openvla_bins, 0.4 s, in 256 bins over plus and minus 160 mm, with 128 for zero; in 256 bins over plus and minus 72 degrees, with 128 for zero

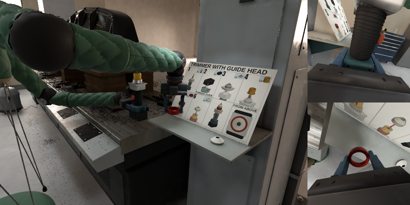R 88 32 840, 0 95 30, 98 5 -17, 57. L -77 26 1031, 63 24 -74, -77 19 -60, 64. Base. Camera 461, 0 -95 -30

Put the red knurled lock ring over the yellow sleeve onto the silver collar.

108 85 137 128 103 120 110 128 128 128 128 128 128 125 128 128 128
